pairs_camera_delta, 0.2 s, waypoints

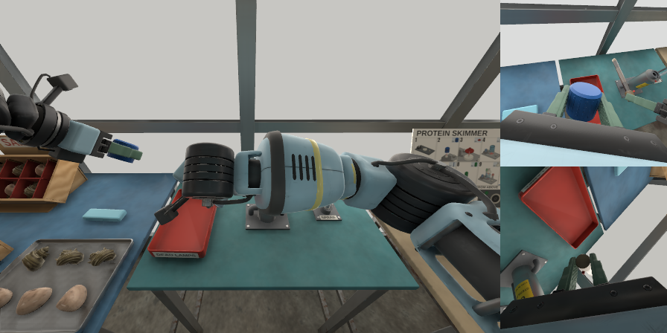R -124 56 429, -32 22 92, -80 -58 -13, 24. L -290 -34 393, 28 21 94, 91 25 -33, 49. Base. Head 2 36. Camera 504, 0 -81 -59

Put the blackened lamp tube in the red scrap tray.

R: position x=-27 y=+42 z=+18 rotation rx=+5.5 ry=-1.4 rz=-17.7 grip=-24 | L: position x=+0 y=+0 z=+0 grip=-10
